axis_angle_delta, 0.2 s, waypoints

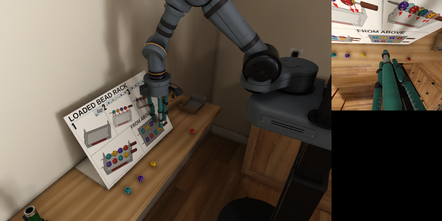R 469 223 136, 0 -1 -100, 68 -73 0, 36. Base. Camera 17 854 724, 45 -68 -57, -84 -54 -2

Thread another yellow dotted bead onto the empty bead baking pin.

position: -1.6 4.2 -2.6; rotation: 0.89 -0.46 0.05 0.4
